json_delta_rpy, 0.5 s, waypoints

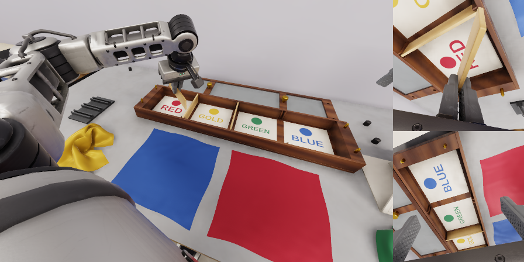R 575 -136 243, -4 26 -97, -98 -18 0, 110. L 464 383 130, 20 37 -91, -87 49 1, 4. Base. Head 35 46. Camera 106 46 421, 57 40 -72, 57 -82 0

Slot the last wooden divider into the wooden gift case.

{"right": {"position": {"x": 0.0, "y": -0.1, "z": 0.0}}, "left": {"position": {"x": 63.3, "y": -175.1, "z": -0.1}, "rotation": {"roll": -0.3, "pitch": -0.3, "yaw": -21.7}, "grip": 0.00}, "head": {"pan": -0.1, "tilt": 0.0}}
